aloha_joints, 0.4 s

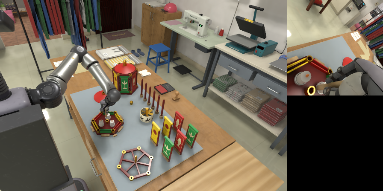R joints 114 40 -79 127 -86 93 3, 105 -425 122, -3 -2 -100, 98 17 -4, 5, tips 12 27 105, 19 43 106, 5 45 105, -8 35 48. Torso joints 830. Base. Camera -695 -153 931, 64 -44 -63, -53 -85 5
[1.996, 0.699, -1.384, 2.223, -1.505, 1.615, 0.053, 0.06, 0.012, 0.027, 0.105, 0.019, 0.043, 0.106, 0.005, 0.045, 0.105, -0.008, 0.035, 0.048, 0.830, 0.000, 0.000, 0.000]

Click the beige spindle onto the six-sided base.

[1.970, 0.703, -1.295, 2.217, -1.438, 1.515, 0.038, 0.00, 0.013, 0.033, 0.103, 0.019, 0.039, 0.104, 0.005, 0.043, 0.104, -0.008, 0.036, 0.049, 0.830, 0.000, 0.000, 0.000]
